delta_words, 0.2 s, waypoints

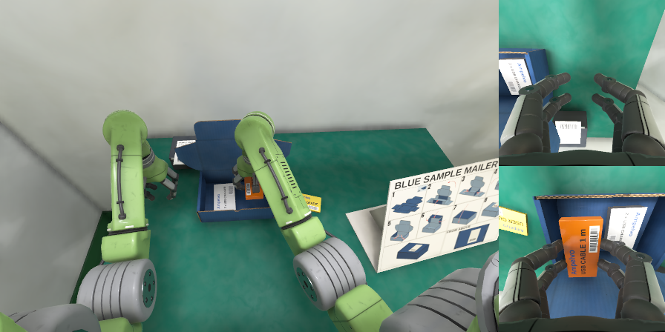R 13 608 398, 0 99 14, -100 1 -7, 50, tips 18 -33 146, 18 33 146, -18 33 146, -18 -33 146. L -260 593 351, 0 100 0, -100 0 -5, 34, tips 19 25 147, 18 -25 147, -18 -25 147, -18 25 147. Base. Camera 726, 0 80 60, 100 0 0

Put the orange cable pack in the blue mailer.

R left 10 down 60 ccw 2 close 14t500508498i500487497m500488498r500512498 L open 1t500500500i500500500m500500500r500500500 B500500500
